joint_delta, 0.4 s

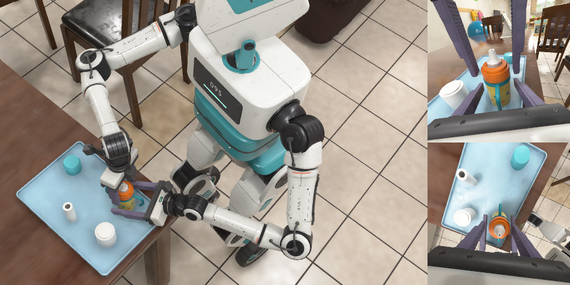R joints 77 17 -79 92 -102 98 137, 449 -33 111, -1 0 -100, -90 -44 0, 76. L joints 24 36 -61 111 -149 25 8, 454 -42 46, 50 -77 -40, -84 -55 0, 86. Torso joints 343. Base. Camera 771 626 1571, -38 -37 -85, -78 63 7

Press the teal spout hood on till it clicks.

R571509517508566538490503 L474618556650527546537500 T501 B500500500
